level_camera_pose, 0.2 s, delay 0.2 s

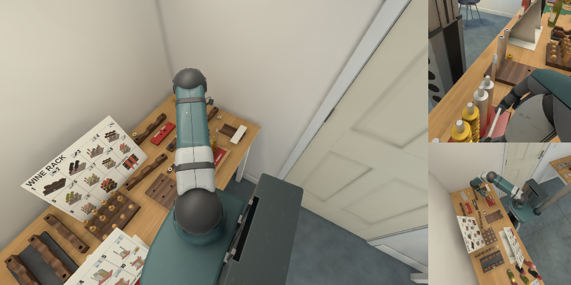R -47 780 580, 49 85 -20, -54 11 -83, 25, tips 15 19 124, 15 73 125, 6 45 63. Base. Head -65 55. Camera 940, 0 82 58, 100 0 0
R488695395549585480446511417025t500500500i500500500m500500500 B500500500 E500500

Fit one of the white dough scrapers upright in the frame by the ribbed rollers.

R488696394549585480446511417009t501514498i502487497
